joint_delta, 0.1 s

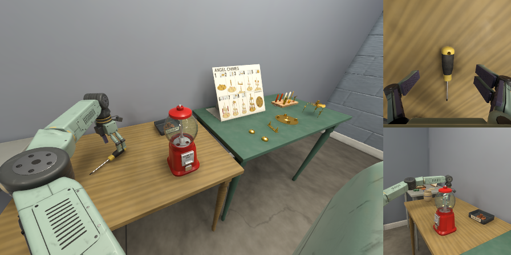R joints -26 106 98 52 74 95 35, 887 11 67, -2 3 -100, -86 -50 0, 113. Torso joints 617. Base. Camera 230 -49 521, 70 -46 -55, -55 -83 0

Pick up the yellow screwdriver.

R500501500502501499498500
